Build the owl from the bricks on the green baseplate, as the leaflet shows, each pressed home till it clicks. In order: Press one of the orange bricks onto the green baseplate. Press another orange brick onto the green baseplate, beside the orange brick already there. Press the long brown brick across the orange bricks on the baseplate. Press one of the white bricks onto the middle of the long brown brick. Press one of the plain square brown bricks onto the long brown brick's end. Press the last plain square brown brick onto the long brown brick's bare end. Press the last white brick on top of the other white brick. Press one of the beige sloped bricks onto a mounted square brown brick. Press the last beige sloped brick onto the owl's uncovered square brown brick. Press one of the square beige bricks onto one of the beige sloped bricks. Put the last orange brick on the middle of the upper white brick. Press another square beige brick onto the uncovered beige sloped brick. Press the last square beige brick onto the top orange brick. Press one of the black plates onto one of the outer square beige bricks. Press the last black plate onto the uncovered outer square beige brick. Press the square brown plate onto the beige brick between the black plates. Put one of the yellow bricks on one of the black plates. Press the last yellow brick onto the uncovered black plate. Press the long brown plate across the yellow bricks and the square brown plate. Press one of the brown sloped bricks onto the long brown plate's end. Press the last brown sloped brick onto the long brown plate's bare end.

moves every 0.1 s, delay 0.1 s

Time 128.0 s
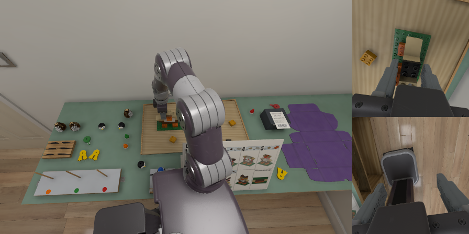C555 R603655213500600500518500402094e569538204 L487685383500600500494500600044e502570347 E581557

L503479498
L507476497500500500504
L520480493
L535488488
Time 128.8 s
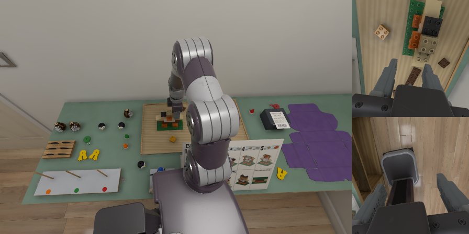C555 R603655214500600500518500402094e569538204 L508675376500600500495499600048e514558341 E581557

L552510482
L552511482
L551513482500501499500
L551514482
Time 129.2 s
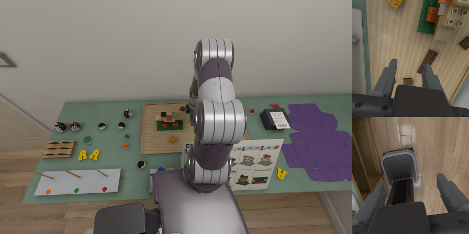C555 R603655214500600500518500402094e569538204 L530680369499600500495500600048e527558340 E581557

L551515482
L551516482499501499500
L551516483
L550517483
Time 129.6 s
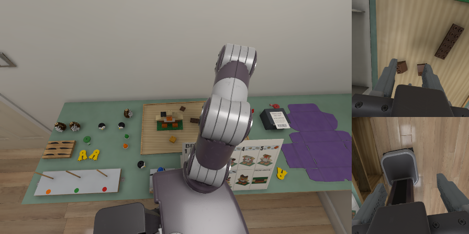C555 R603655214500600500518500402094e569538204 L551686363499600500496500600048e542562341 E581557

L549519482
L549521482
L545522484
L538522486500501499500
